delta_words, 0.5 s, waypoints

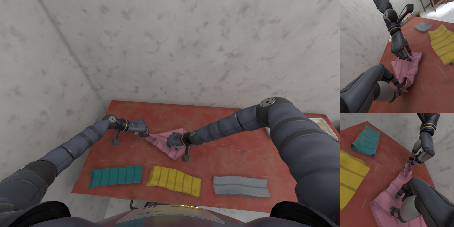R 16 767 303, -2 100 1, -93 -2 37, 12, tips 15 27 124, 15 66 126, 6 43 74, -10 40 66, -21 39 60. L -145 724 360, 21 98 4, -96 21 -16, 0, tips 15 -41 125, 17 -56 126, 7 -45 63, -10 -43 56, -22 -42 50. Base. Head 0 54. Camera 1596, 0 81 58, 100 0 0

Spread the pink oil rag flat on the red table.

R left 1 down 12 tipaway 0 open 1t500500500i500501500m500500500l500500500 L right 0t503476489i503524489m500501500r500500500l500500500 B500500500 E499500
